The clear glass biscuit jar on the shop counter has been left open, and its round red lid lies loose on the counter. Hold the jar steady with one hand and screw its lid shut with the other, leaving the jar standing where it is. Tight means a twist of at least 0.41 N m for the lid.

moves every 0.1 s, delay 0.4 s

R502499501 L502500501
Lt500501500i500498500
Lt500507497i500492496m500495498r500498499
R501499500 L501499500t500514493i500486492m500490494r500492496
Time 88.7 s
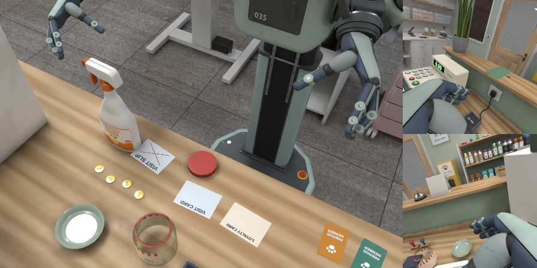C551 R435621414560544433424507436080t513490603i518589604m503590605r489590602e441618527 L544597341429552452440492580081t513510603i518411604m503411605r489410602e622563400

Lt499517489i500481487m500482488r500488493
Lt500515488i500485489m500486490r500482487
Lt499508492i500490491m500491493
Lt501504496i500495495m500494495
Lt500502498r500496497
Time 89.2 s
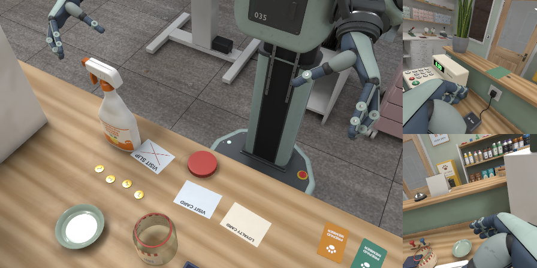C551 R435621414560544433424507436080t513490603i518589604m503590605r489590602e441618527 L544597341429552452440492580081t513522598i518400599m503401600r489403599e622563400

hold
Rt500499500i500502500
Rt500493497i500508496m500505498r500502499
Rt499486493i500515491m500512493r500508496
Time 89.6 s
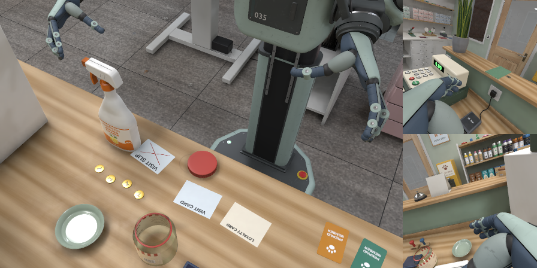C551 R435621414560544433424507436080t513490603i518589604m503590605r489590602e441618527 L544597341429552452440492580081t513531590i518390590m503390592r489390588e622563400

Rt500483489i500518489m500516490r500516490
Rt499486489i500516487m500516488r500517489
Rt500492492i500509492m500511491r500511492
Rt500496495i500506494r500508493
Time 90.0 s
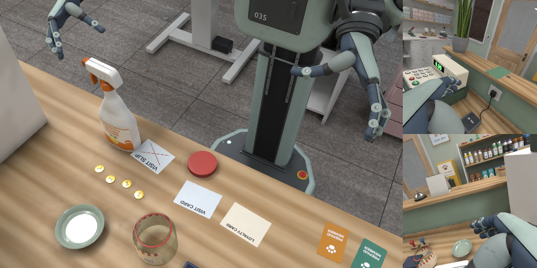C551 R435621414560544433424507436080t512484601i518594602m503594603r489592601e441618527 L544597341429552452440492580081t512531589i518390590m503389591r489389588e622563400

Ri500503497r500504496
Ri500502498 Li500502501r500501501
R504500495501500501500 L499507501500503499500t500497503i500505504m500504503r500505504
R509501486504500501500 L493519502501507498500t500493506i500508506m500507506r500508506
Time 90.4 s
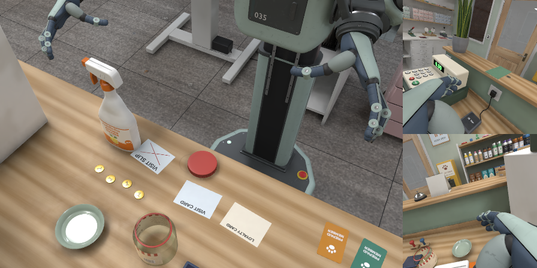C551 R435621414560544433424507436080t512470590i518609591m503610591r489609589e441618527 L544597341429552452440492580081t512531589i518390590m503389591r489389588e622563400

R514503475507501501500 L488533504502512497500t500490508i500510508m500510508r500510508
R517504467508501502500 L484544506503516496500t500490507i500511508m500511508r500511508
R519506464509501503500 L483548508503518495500t500493505i500505504m500511507r500506504
R520507465509502504500 L482548512503519495500t500495503i500506503m500505503r500506503
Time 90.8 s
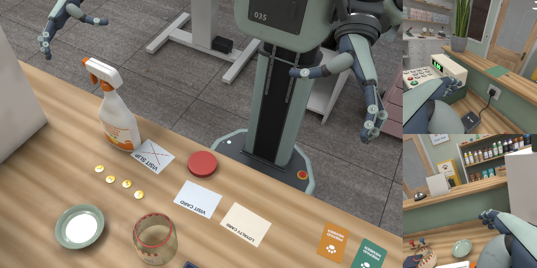C551 R436621411560546434424508436080t512469589i518610590m503610591r489611588e440615525 L542600342428554456444492582081t512529591i518394593m503392593r489393591e622564398

R521507466509503505500 L483547516503519495500t500495502i500504502m500504502r500504502
R520508466508504506500 L484546519502519495500t500498502i500506503
R520508466506506507500 L484545521501519496500t501488503i500513504m500508502e501528479
R520509466505506507500 L485546522500519497500t500502499i500501500m500501501e500530479
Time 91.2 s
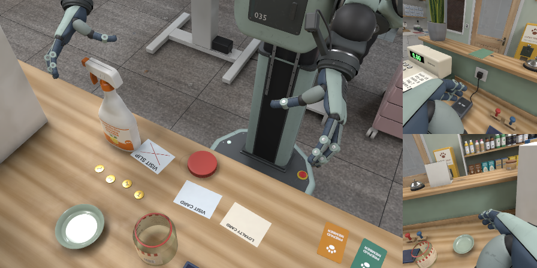C551 R443624397557556440422513439080t512469589i518610590m503610591r489611588e438600511 L534620346423560477466491593081t512519599i518403600m503404602r489403598e623572390

R519510466504507506500 L486546524499519498500t500500499i500497499m500499500
R518511466501508506500 L486544526498519498500
R518513467499508506500 L486544528496519498500t500501500
R518513468497507506500 L486543529495519498500
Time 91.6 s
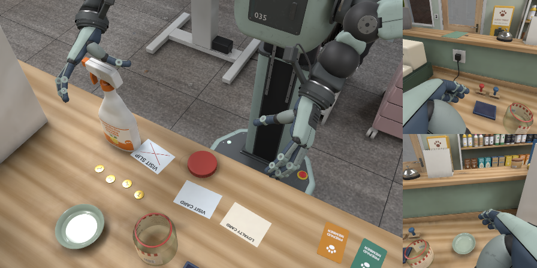C551 R451629382546567442416511446080t512469589i518610590m503610591r489611588e441587492 L527641355424565500492491599081t513511602i518413604m503409603r489406600e624582382

R518514469495507504500 L488543530493517499500
R519517470492508502500e514509458 L488543531491516499500
R518518473491507501500e512514462 L489542532491514499500
R516518477490506500500 L489540532491511499500
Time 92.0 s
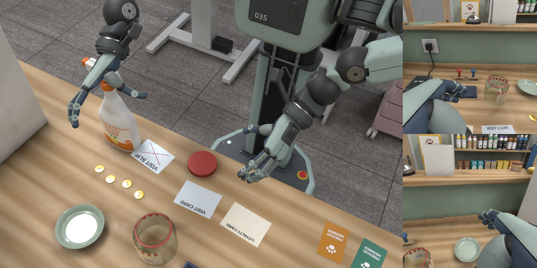C551 R458634367534570437410504456080t512469589i518610590m503611591r489611588e448581472 L521660366429568517519496598081t513515601i518406602m503406603r489406600e621594375

R513514483491505499500 L492532527492508499500
R510511489493504498500 L495522521494505499500
R506506495495502498500 L497511512496503500500
L499504506
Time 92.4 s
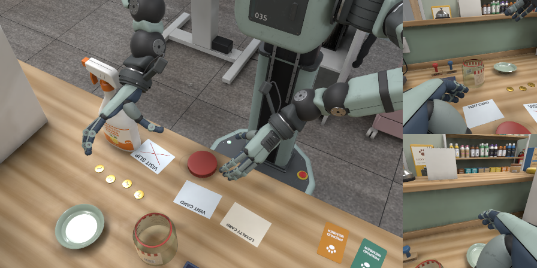C551 R466641355526562426406497465080t512469589i518610590m503611591r489611588e454586457 L516678379434572522538507592081t513515601i518406602m503406603r489406600e615610369

hold
hold
hold
hold
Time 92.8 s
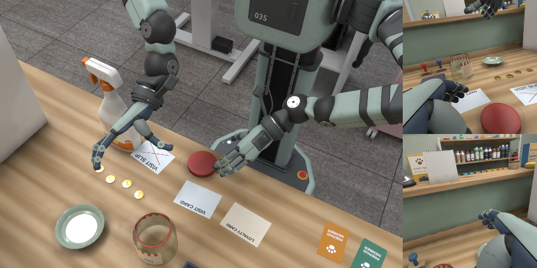C551 R468644351525556421405497468080t512469589i518610590m503611591r489611588e455589452 L514685385436574521543512589081t513515601i518406602m503406603r489406600e611618368

hold
R500498502 L500499502
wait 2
L501499501
hold
L498501501
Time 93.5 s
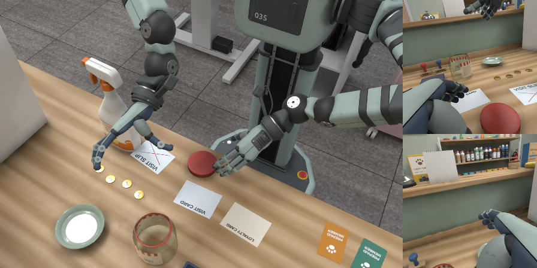C551 R468644351525556421405497468080t512469589i518610590m503611591r489611588e455589452 L514685385436574521543512589081t513515601i518406602m503406603r489406600e611618368

L490506502
L481512502e477510498
L474519503e470518498
L473523505
L478522505
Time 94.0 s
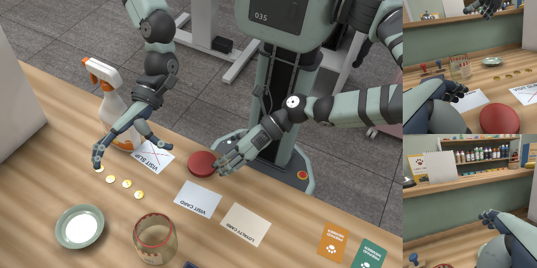C551 R468644351525556421405497468080t512469589i518610590m503611591r489611588e455589452 L513685385436574521543512589081t513515601i518406602m503406603r489406600e608618368

L485518504
L492512504
L496507503
hold
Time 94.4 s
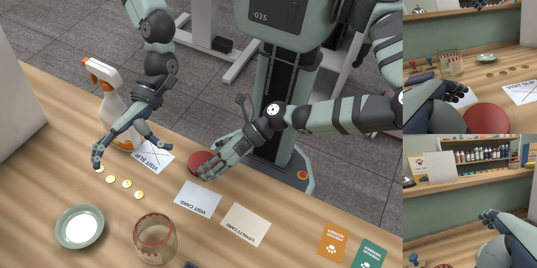C551 R468644351525556421405497468080t512469589i518610590m503611591r489611588e455588452 L502694386436574521543512589081t513515601i518406602m503406603r489406600e596625367

L500501501
hold
hold
Rt500502502i500497502m500498502r500498502 Lt499497501i500503501m500502501r500502501
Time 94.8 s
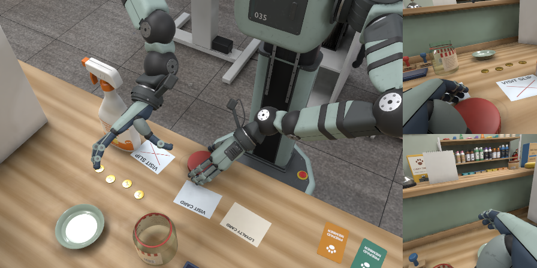C551 R468644351525556421405497468080t512469589i518610590m503611591r489611588e455588452 L500698387436574521543512589081t513515601i518406602m503406603r489406600e592628368

Rt500504505i500494505m500495504r500495504 Lt499494503i500506503m500505503r500506502
Rm500495504r500495504 Lt499491503i500509503m500509502r500509502
Rt500503503i500495504m500495504r500495504 L500500501t499488503i500511502m500511501r500512502
Rt500502501m500496503r500496503 Lt499488502i500510501m500511500
Lt499492501m500506500
Rt500502501i500499501 Lt498497500i500505500m500506500r499507501
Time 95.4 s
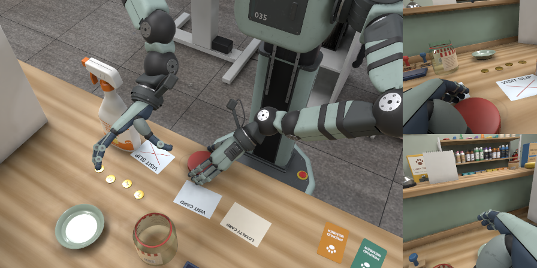C551 R468644351525556421405497468080t512472593i518606593m503607594r489607591e455589452 L500698387436574521543512589081t514512603i518411604m503410605r490408601e592628368

Rt500501500i500497501 Li500506501m500504501r499509501
Rt500510505i500492504m500496502 Lt499480501i500516500m500509500r499510501
Rt500501501i501500500m500500501 Lt501460498i499524499m500513500
Rt500505504i500497502m500498501 L501500502t502457496i499522498m500515499
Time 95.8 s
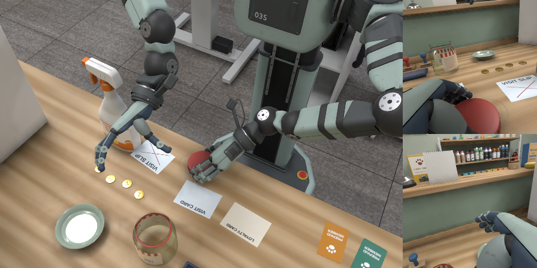C551 R468644351525556421405497468080t512474594i518603595m503603597r489604594e455589452 L499698387436574521543513589071t514504604i518421605m503419605r491415601e592628368

Rt500495498i500504498m500502499 L501492501t502454495i499526495m501523497r499507500
Rt500497498 L499480498501499500500t502455494i500528494m501525496r499507501
L495464490501497500500t501454493i500528494r500507500
L492455483500495500500
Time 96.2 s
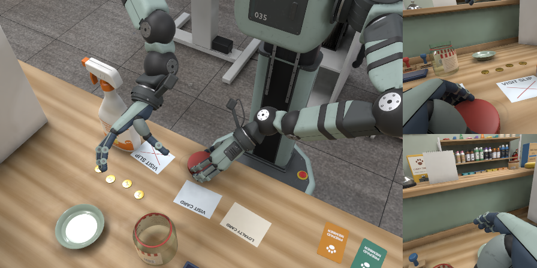C551 R468644351525556421405497468080t512479598i518599598m503601598r489604594e455589452 L499697387436574521543513589063t514499605i517427606m502419606r490420602e592628368

L489455475500493500500
L486460469500492500500t498456493i497522495r501507500
L483465463500492500500t498458494i497521495m503522496e493483502
L481470459500493500500t497461496i497519496r502507501
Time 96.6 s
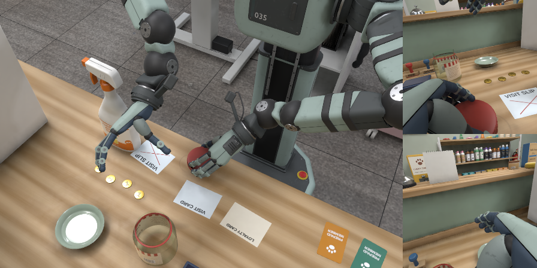C551 R468644351525556421405497468080t512476595i518602596m503603597r489604594e455588452 L497682381435574518539512591060t516498606i520431606m501421606r489421602e594619367

L480476456500493499500t497462496m503521497
R501502501499501500500 L479480455499492500500t497464497i497517497m502520497
R503514501495502499500 L479487455499492500500t498465497i497516497r502506500
R504528499491504498500 L478491453500492500500t499466497m502519497
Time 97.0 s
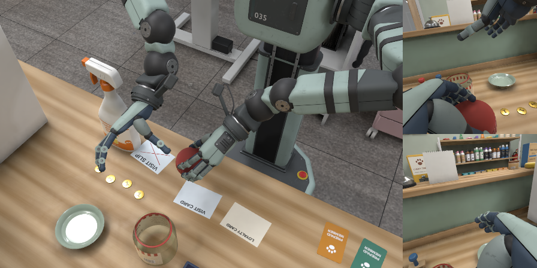C551 R468644351525556421405497468080t512476595i518602596m503603597r489604594e455589452 L490670367433573512529512595060t515499606i519432606m502421605r488421602e592610368

R506541496487506498500 L479496454500493500500t499466498i498515497r503506500
R507548493484507497500 L481500458500494500500t499467498
R508551489483507496500 L486502468499495500500e479511505
R508549484484507497500 L492502481499496500500e484511503
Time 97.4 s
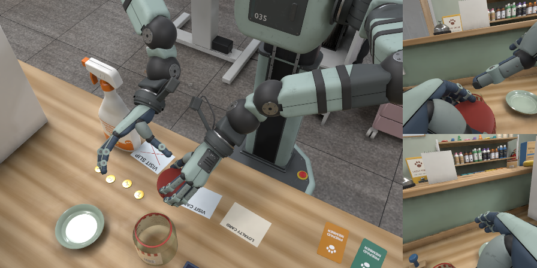C551 R469652350523548415404496472080t512476595i518602596m503603597r489604594e455593450 L480664344433574503517512598060t513499606i519432606m503421605r488421602e584607370

R509545479487505498500 L497501493
R510541474491503498500
R509532472 L502499501
R506523474499501500500
